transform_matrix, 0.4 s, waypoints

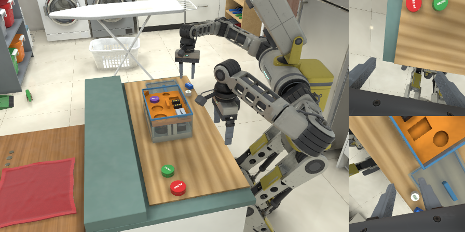R 421 -211 176, 2 12 -99, 99 -16 0, 43. L 332 317 250, 0 0 -100, 16 -99 0, 110. Base. Camera 490 1140 871, 0 -83 -56, -100 1 -2
right matrix: 0.154 0.988 0.018 0.421 0.980 -0.155 0.120 -0.211 0.122 -0.001 -0.993 0.176; gripper: 0.043
left matrix: 0.987 0.161 -0.001 0.332 0.161 -0.987 0.004 0.317 -0.001 -0.004 -1.000 0.250; gripper: 0.110
base: 0.000 0.000 0.000

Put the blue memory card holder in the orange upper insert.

right matrix: 0.146 0.989 0.016 0.421 0.982 -0.147 0.118 -0.211 0.119 -0.001 -0.993 0.176
left matrix: 0.989 0.150 -0.003 0.332 0.150 -0.989 -0.003 0.318 -0.004 0.002 -1.000 0.250
base: 0.000 0.000 -0.111
